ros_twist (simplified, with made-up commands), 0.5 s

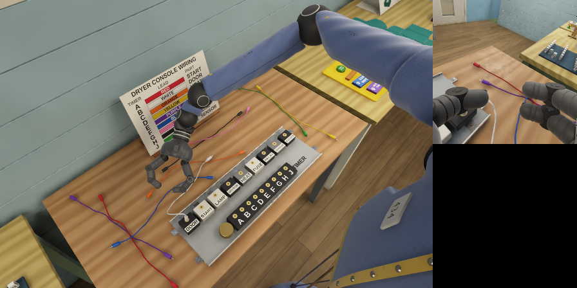R 694 -59 170, -19 88 -44, 94 29 17, 40, tips 0 -32 159, 15 31 160, -15 30 160. Base. Camera 307 243 1031, 31 -52 -80, -87 -49 -2

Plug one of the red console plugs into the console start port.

twist: {linear: {x: 0.249, y: 0.107, z: -0.011}, angular: {x: -0.85, y: -0.72, z: 0.38}}
gripper: {position: 0.040}
thumb: {thumb_x: 0.000, thumb_y: 0.000, thumb_z: 0.000}
index: {index_x: 0.000, index_y: 0.000, index_z: 0.000}
middle: {middle_x: 0.000, middle_y: 0.000, middle_z: 0.000}
cmd_vel: {linear: {x: 0.000, y: 0.000}, angular: {z: -0.002}}
